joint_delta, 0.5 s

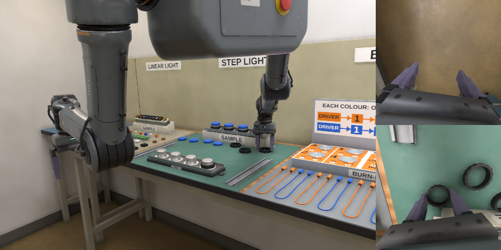R joints 23 26 43 42 -8 -76 24, 406 -666 21, 0 0 -100, 91 42 0, 56. L joints 12 -3 -2 91 -11 -104 13, 500 199 132, 0 0 -100, 0 100 0, 94. Torso joints 569. Base. Camera -436 466 450, 77 -61 -21, -63 -77 -6

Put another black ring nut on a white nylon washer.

R480476525625487403504496 B500500500
